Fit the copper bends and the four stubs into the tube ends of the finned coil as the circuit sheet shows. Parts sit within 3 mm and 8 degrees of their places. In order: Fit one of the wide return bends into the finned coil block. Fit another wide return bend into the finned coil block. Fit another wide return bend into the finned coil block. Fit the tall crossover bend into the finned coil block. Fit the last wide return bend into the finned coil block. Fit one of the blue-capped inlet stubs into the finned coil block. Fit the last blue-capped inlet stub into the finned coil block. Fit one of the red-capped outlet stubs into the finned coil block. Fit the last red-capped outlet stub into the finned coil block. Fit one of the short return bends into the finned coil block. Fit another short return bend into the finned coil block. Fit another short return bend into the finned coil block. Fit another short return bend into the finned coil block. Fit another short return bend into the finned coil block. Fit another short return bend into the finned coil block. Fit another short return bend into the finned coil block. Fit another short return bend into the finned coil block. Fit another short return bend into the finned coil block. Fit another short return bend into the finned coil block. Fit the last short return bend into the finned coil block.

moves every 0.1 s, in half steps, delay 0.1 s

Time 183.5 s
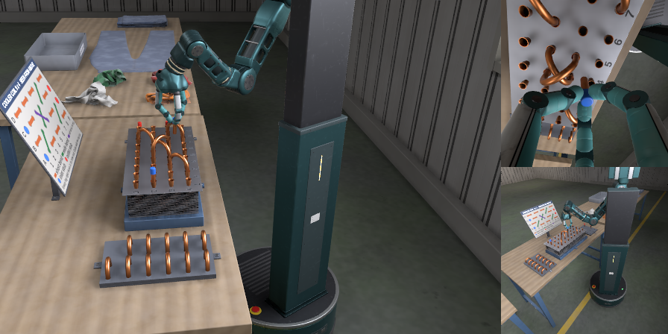C527 R451652623504600496600496495010t500489652i513507652m488507652e499632667

R532496400498486500500i486493492m514494492
R532500400498486502500i486493492m514494492
R532508404498488502500i486493492m514494492
R527524418498488500500i486493492m514494492
R523538431500488500500i486493493m514494493
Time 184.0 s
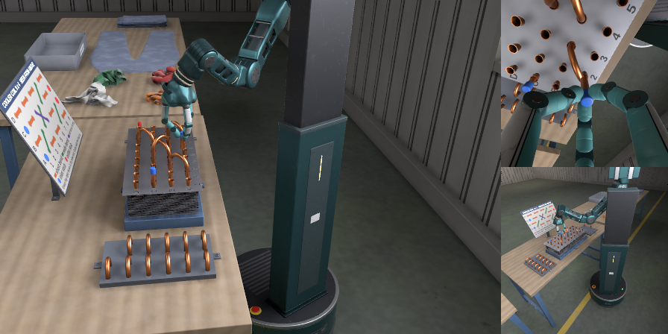C527 R460652596504600497600497508010t500489652i513507652m488507652e503621653

R518544444500490500500i486494493m514494493
R514540458498494500500i486494492m514494492
R510532469498496502500i486493492m514494492
R506524481498496502500i486494492m514494492
R503514492i486494493m514494493
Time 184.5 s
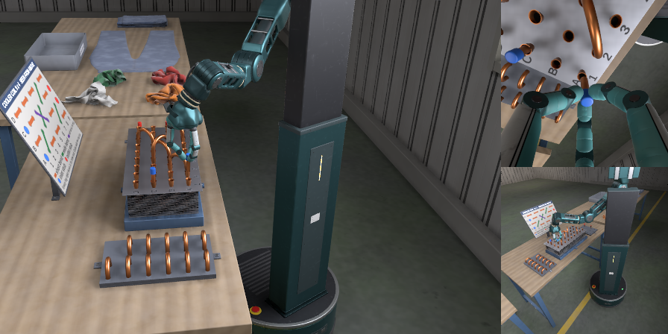C527 R465662582504600498599496516010t500489652i513507652m488507652e506614646

R500504498i486494493m514494493
Ri486494492m514494492
Rt500509496i486494493m515494492
Ri486494493m515494492
R498506500503500494500i486494492m515494492
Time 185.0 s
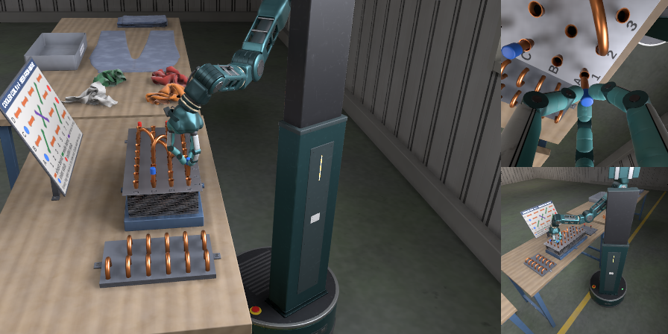C527 R465664580504600497599497517010t500489652i513507652m488507652e506614645

R496514499506500491500i486494492m515494492
R496518499i486494492m515494492
R498522500500500498500i486494492m515494492
R500522500i486494492m515494492
R500520500i486494492m515494492
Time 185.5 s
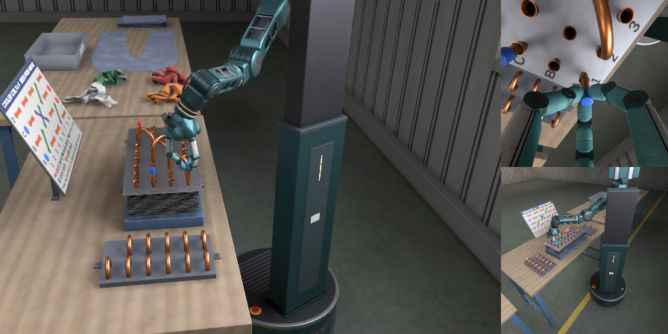C527 R464669580509600500598492517010t500489652i513507652m488507652e504610644

Ri486494492m515494492
R500504500i486494493m515494492
Ri486494493m515494492
Ri486494493m515495492
R500500500i486494493m515495492
Ri486494493m515495492
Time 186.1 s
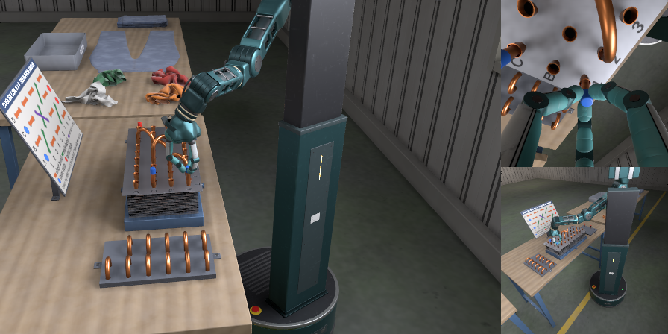C527 R464671580508600499598492517010t500489652i513507652m488507652e504610644

Ri486494492m515495492
Ri486494492m515495492
Rt500508496i488495494m513495494
R500502500t500503499i495498498m505498498
Rt500499500i501500500m499500500
Rt500499500
Rt500498500i501501500m499501500
Rt500498500i502501500m498501500
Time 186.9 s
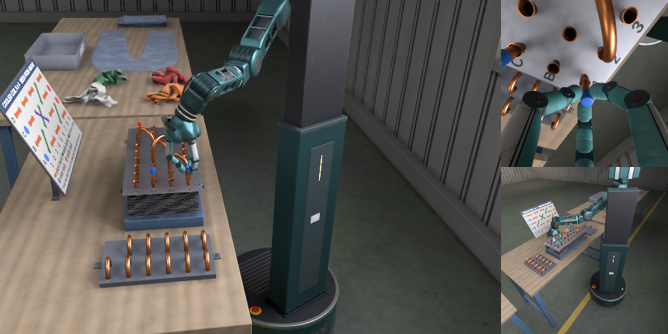C527 R464670580508600499598492517012t500488653i514508652m486508652e504610644

Rt500495500i504502500m496502500
R502500502t500490500i507504500m493504500
Ri505503500m495503500
R500500500i502501500
hold
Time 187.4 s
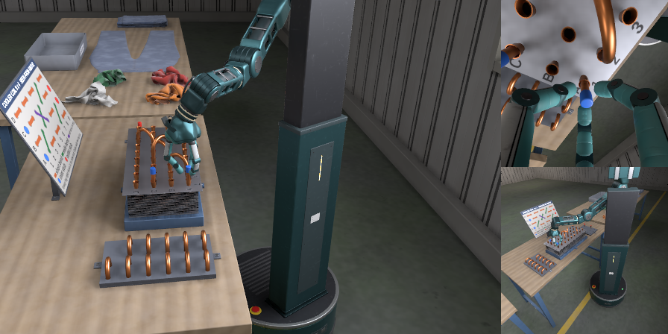C527 R464671580508600499598492517026t500480653i519511652m481511652e504611644

R497482504500502500500
R496462513
R491458541500506500500
R485462570502510500500
R481472592502512500500
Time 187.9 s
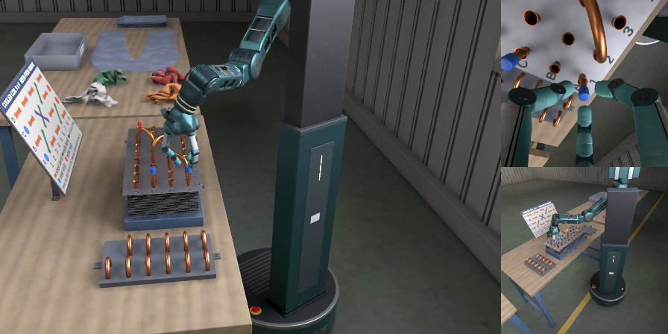C527 R464666582508600499598492515030t500477653i520512652m480512652e504614647

R477480604502514500500
R475490607504514501500
R475496607504514501500
R477500608504514501500
R476502610502514500500
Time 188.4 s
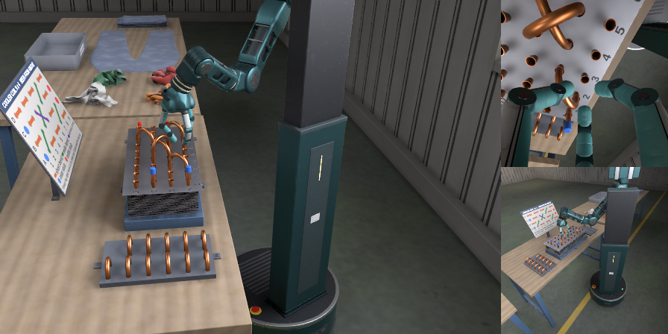C527 R457660611507600499600493502030t500477653i520512652m480512652e503630662

R474502609502514500500
R475502607504516501500
R475502607504516501500
R475502607502514502500
R477502608502514502500
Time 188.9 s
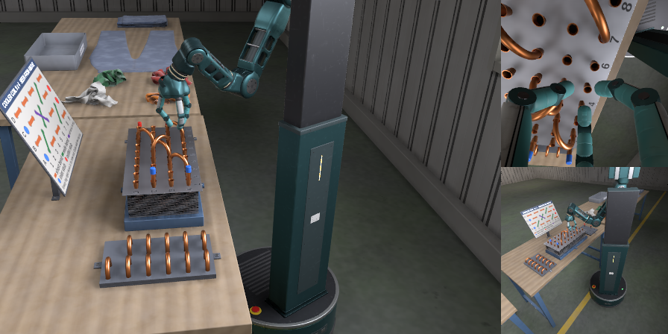C527 R450660640505600499599495488030t500477653i520512652m480512652e502639678

R477502606502514500500
R477508604502514500500
R475518603504514501500
R476532601504514503500
R478542598502514502500
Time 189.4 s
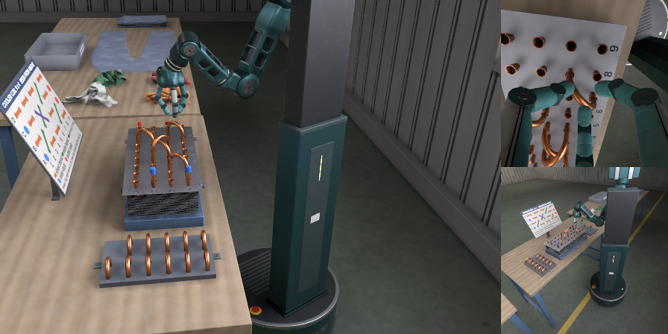C527 R444662667504600499597496476030t500477653i520512652m480512652e502644692

R481546596502514502500
R479548594502514502500
R479548594502514502500
R479548596502514502500
R479546596502514502500
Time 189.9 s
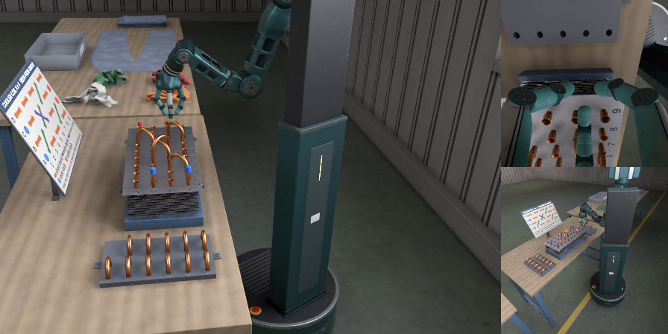C527 R436675696503600499592497462030t500477653i520512652m480512652e507648704

R479548596502514502500
R479548596502514502500
R479546594502514502500
R478544589501514504500
R479540584501512504500
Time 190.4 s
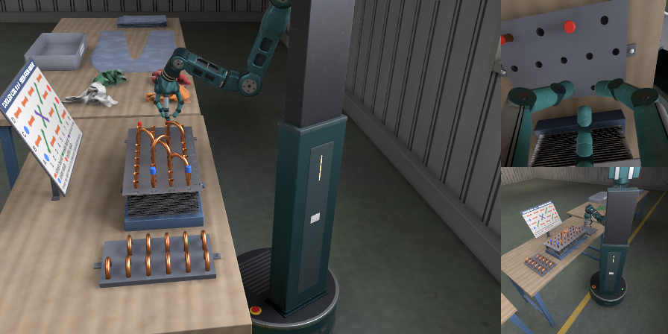C527 R430688722502600500586498450030t500477653i520512652m480512652e508648712

R484540566502510502500
R489540549502508502500
R493536529
R496530511502502502500
R500520502
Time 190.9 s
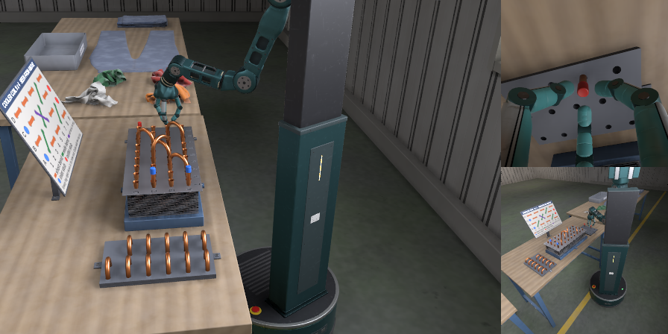C527 R426699739500600499582499443030t500477653i520512652m480512652e505647717

hold
hold
hold
Rt500505500i497498500m504498500
R498500500
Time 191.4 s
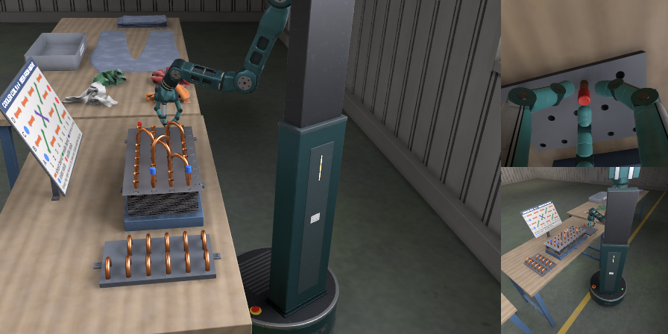C527 R426702739499600500582500442030t500477653i520512652m480512652e506648717

Rt500505500i497498500m504498500
Rt500505500i497498500m504498500
Rt500505500i497498500m504498500
Rt500505500i497498500m504498500
Rt500505500i496498500m504497500
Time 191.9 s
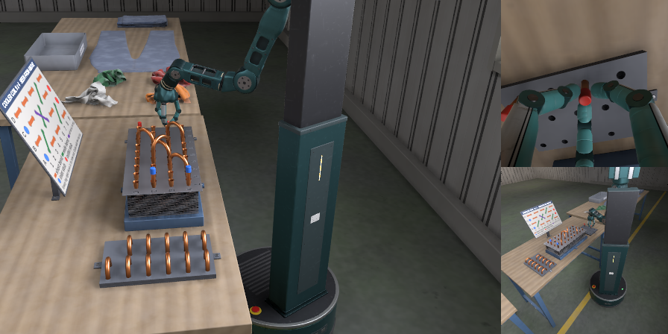C527 R426702739500600500582500442015t500486653i515509652m486508652e506647717

Rt500505500m504497500
Rt500502499i498499499m503498499
R500500500t500506496i493496496m508495495
Rt500510494i487493492m513493491
Ri487492492m514492491
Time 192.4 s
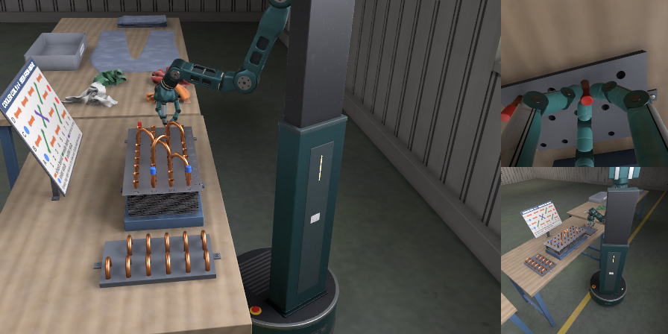C527 R426702739500600500582500442011t500489652i514508652m488507653e506647717

R500492500m513493492
R501472496
R503456484500496498500i488493493
R507450463500490498500
R509450441500484500500
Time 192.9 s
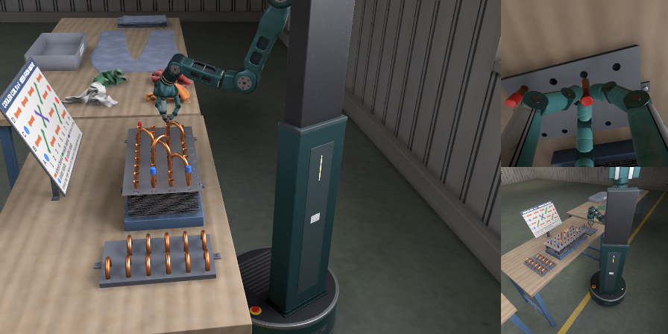C527 R426695736500600500583500444010t500489652i513508652m488507652e505647716

R512452423500480500500
R513452415500480498500
R514452413498480498500
R512452413498478500500
R511454415498478500500
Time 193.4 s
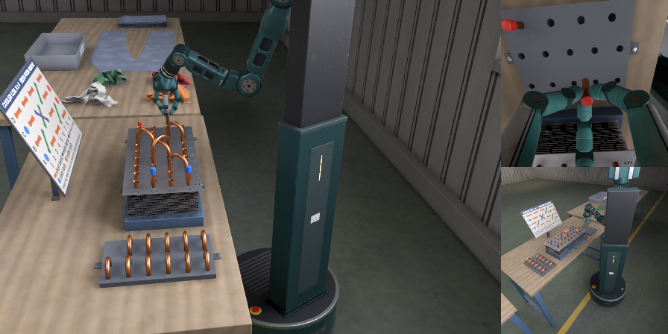C527 R430681715500600501592500460010t500489652i513508652m488507652e507648711

R511452415498480500500
R511452415500480498500
R513456417500480498500
R512462421498482500500
R510470431498484500500
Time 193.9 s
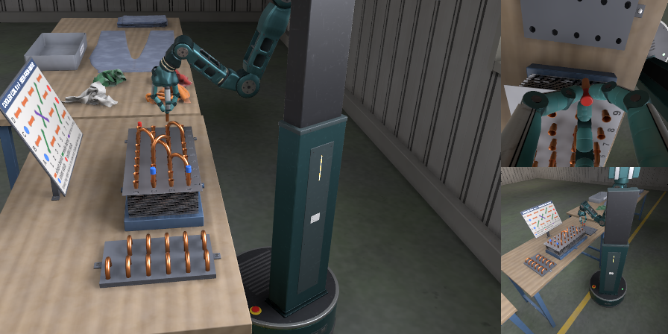C527 R434669691500600501598501479010t500489652i513508652m488507652e505647704

R509476441498486500500
R507484452498488498500
R504492464500492500500
R503496474500494500500
hold
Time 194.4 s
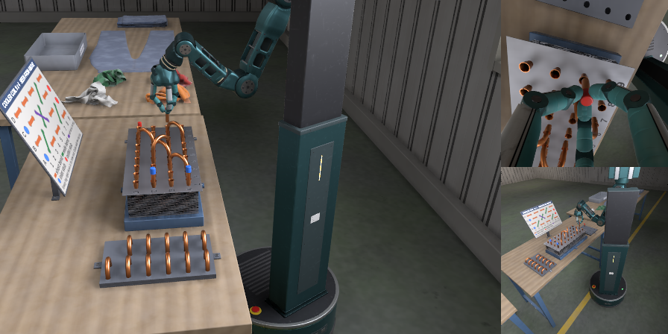C527 R436664678500600501599501490010t500489652i513508652m488507652e502645698

hold
hold
hold
R500506500
R498514498500500498500
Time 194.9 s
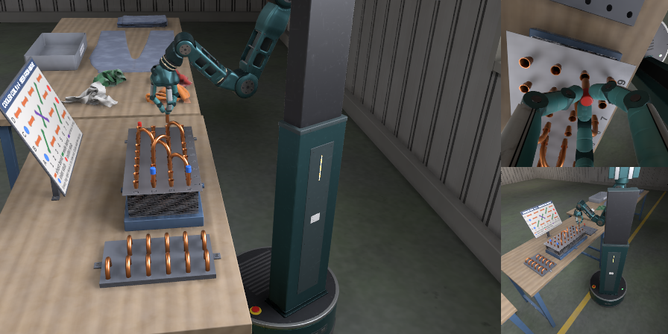C527 R436664677500600500600500491010t500489652i513508652m488507652e502645697

R498520498
R498524500
R500524502
R502520502
R500512500
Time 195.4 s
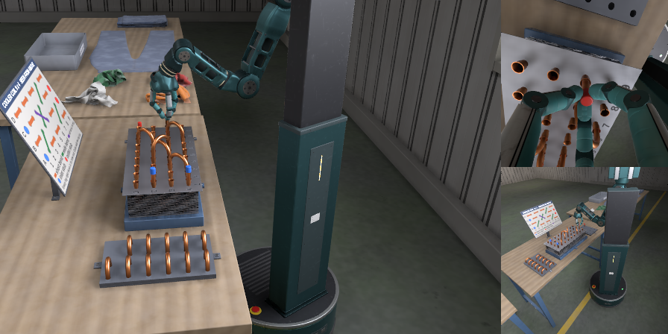C527 R435669677501600501600499491010t500489652i513508651m488507652e504646698

hold
hold
R500500500
hold
hold
hold
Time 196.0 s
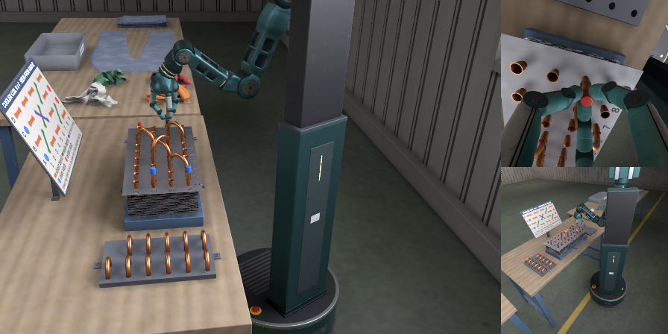C527 R435670677501600501600499491010t500489652i513508651m488507652e504646698

hold
R500500500m513494493
Rm513494493
Rm513494493
Rt500507497i491495496m509496495
Rt500502499i497499499m503499499
R500502500t500499500i501500500m499500500
Rt500499500i501501500
Rt500498500i501501500m499501500
Rt500497500i502501500m498501500
Rt500492500i506503500m494503500
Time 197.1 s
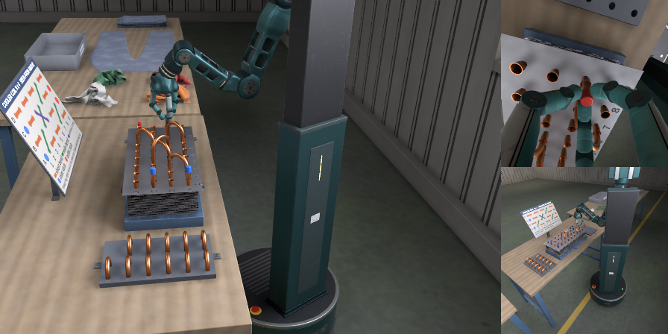C527 R435671677501600501600499491014t500487652i515509652m486508652e504646698

Rt500491500i507504500m494504500
Ri504502500
Ri501500500
R500496500
R499478504500502500500
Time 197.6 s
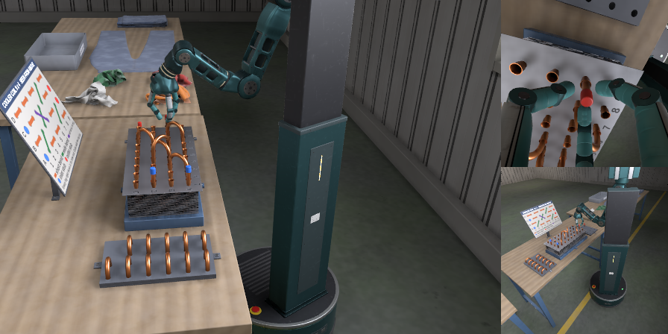C527 R435671677501600501600499491030t500477652i521512652m480511652e504646698

R494464513500504500500
R480468531500508500500
R468482551500512500500i500500501
R460506564500516500500
R455530571500518500500
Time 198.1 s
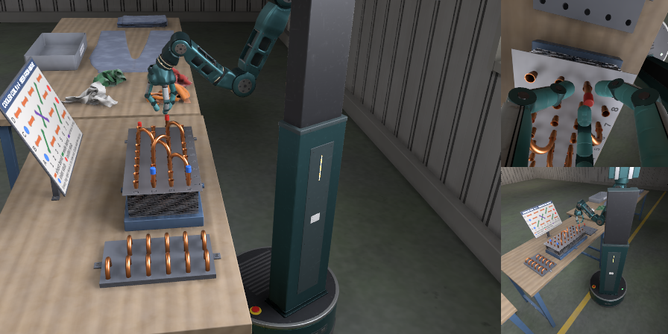C527 R431664683501600500599499485030t500477652i520512652m480512652e499644699

R454544575500518502500
R454548575500520502500
R456548575502520502500
R454548575502520502500
R454550575502520502500
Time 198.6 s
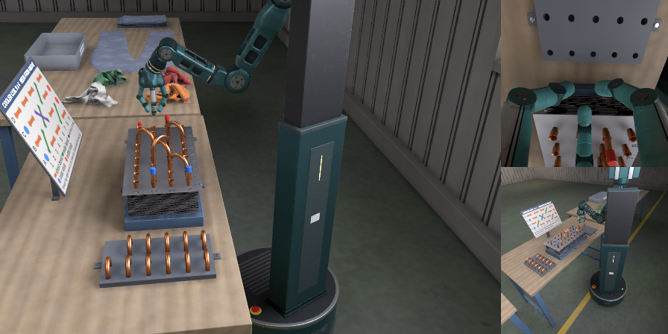C527 R420674701501600500595499469030t500477652i520512653m480512652e495643706

R454550575502518502500
R452548575500518502500
R454548573500518502500
R460544566502518502500
R463542556502516502500
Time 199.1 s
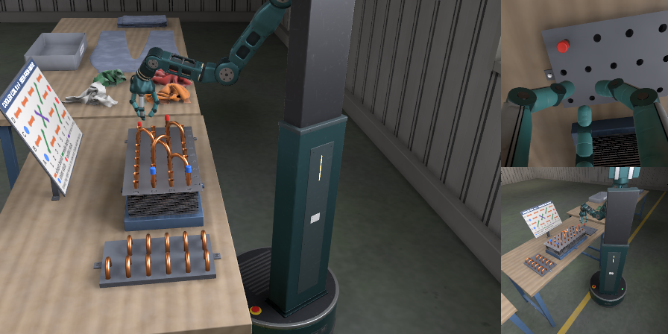C527 R406689724501600500587499451030t500477652i520512653m480512652e486638713

R472540544502512502500
R480538531502508502500
R489534514
R495526505500502502500
R500514500
